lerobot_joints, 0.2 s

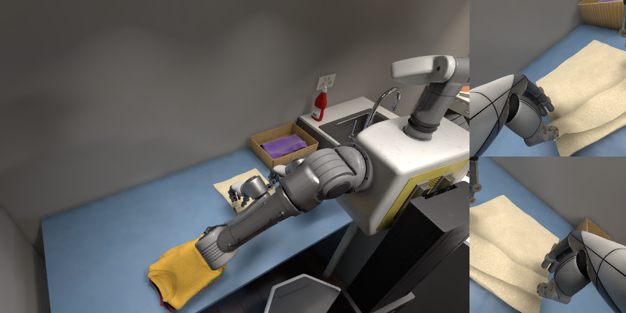R joints 38 17 -85 98 2 -79 87, 493 68 67, -1 -1 -100, 98 18 -2, 27, tips 15 29 134, 24 72 135, 6 73 135, -11 73 131. L joints 6 50 -55 118 -5 -69 80, 459 276 68, -1 0 -100, -98 -18 1, 27, tips 15 -29 135, 25 -72 135, 6 -73 135, -11 -73 131. Torso joints 905. Base. Camera -293 676 1081, 68 -32 -66, -38 -92 5
{"right_j1.pos": 38.3, "right_j2.pos": 17.3, "right_j3.pos": -84.7, "right_j4.pos": 98.4, "right_j5.pos": 1.9, "right_j6.pos": -78.9, "right_j7.pos": 86.6, "right_grip.pos": 26, "right_thumb_x.pos": 15.0, "right_thumb_y.pos": 28.7, "right_thumb_z.pos": 134.2, "right_index_x.pos": 24.5, "right_index_y.pos": 72.1, "right_index_z.pos": 135.5, "right_middle_x.pos": 6.5, "right_middle_y.pos": 72.6, "right_middle_z.pos": 135.5, "right_ring_x.pos": -11.2, "right_ring_y.pos": 73.1, "right_ring_z.pos": 131.4, "left_j1.pos": 5.7, "left_j2.pos": 50.0, "left_j3.pos": -55.0, "left_j4.pos": 118.0, "left_j5.pos": -4.9, "left_j6.pos": -68.6, "left_j7.pos": 80.4, "left_grip.pos": 26, "left_thumb_x.pos": 15.0, "left_thumb_y.pos": -29.1, "left_thumb_z.pos": 134.7, "left_index_x.pos": 25.0, "left_index_y.pos": -72.4, "left_index_z.pos": 135.5, "left_middle_x.pos": 6.3, "left_middle_y.pos": -72.6, "left_middle_z.pos": 135.3, "left_ring_x.pos": -11.4, "left_ring_y.pos": -72.9, "left_ring_z.pos": 131.5, "t1.pos": 904.9, "forward.pos": 0.0, "left.pos": 0.0, "turn_left.pos": 0.0}

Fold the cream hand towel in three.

{"right_j1.pos": 37.8, "right_j2.pos": 18.0, "right_j3.pos": -86.5, "right_j4.pos": 99.5, "right_j5.pos": -2.0, "right_j6.pos": -79.0, "right_j7.pos": 89.0, "right_grip.pos": 23, "right_thumb_x.pos": 15.0, "right_thumb_y.pos": 31.8, "right_thumb_z.pos": 134.2, "right_index_x.pos": 24.5, "right_index_y.pos": 70.1, "right_index_z.pos": 135.5, "right_middle_x.pos": 6.5, "right_middle_y.pos": 70.6, "right_middle_z.pos": 135.5, "right_ring_x.pos": -11.2, "right_ring_y.pos": 71.1, "right_ring_z.pos": 131.4, "left_j1.pos": 4.3, "left_j2.pos": 49.9, "left_j3.pos": -55.7, "left_j4.pos": 118.3, "left_j5.pos": -9.7, "left_j6.pos": -68.1, "left_j7.pos": 82.2, "left_grip.pos": 24, "left_thumb_x.pos": 15.0, "left_thumb_y.pos": -32.1, "left_thumb_z.pos": 134.7, "left_index_x.pos": 25.0, "left_index_y.pos": -70.4, "left_index_z.pos": 135.5, "left_middle_x.pos": 6.3, "left_middle_y.pos": -70.6, "left_middle_z.pos": 135.3, "left_ring_x.pos": -11.4, "left_ring_y.pos": -70.9, "left_ring_z.pos": 131.5, "t1.pos": 905.4, "forward.pos": 0.0, "left.pos": 0.0, "turn_left.pos": 0.0}
